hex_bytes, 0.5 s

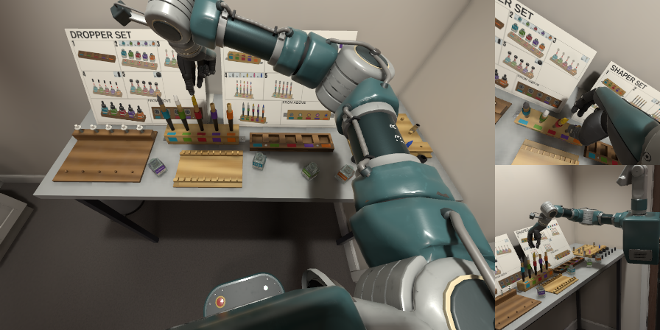R -144 322 466, -13 99 -6, 13 8 99, 23, tips 15 28 124, 24 66 126, 6 66 125, -10 42 64, -22 41 58. Base. Camera 537, 0 83 55, 100 0 0

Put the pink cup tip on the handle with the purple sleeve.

2C582F7037BF7B28C2C288008008008008008008008008008037ED8188087F2815800800800
